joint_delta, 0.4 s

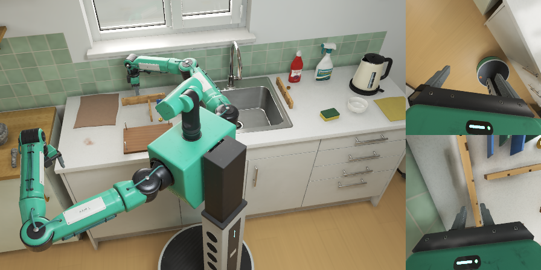R joints 96 26 -107 47 -76 83 -32, 795 -302 89, -1 -1 -100, -78 63 0, 34. L joints 109 78 -87 112 103 -108 37, 466 443 256, 0 0 -100, 0 -100 0, 110. Torso joints 659. Base. Camera -670 738 1408, 48 -53 -70, -75 -66 -2

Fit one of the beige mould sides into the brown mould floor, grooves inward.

R497498500499498495499500 B500500500
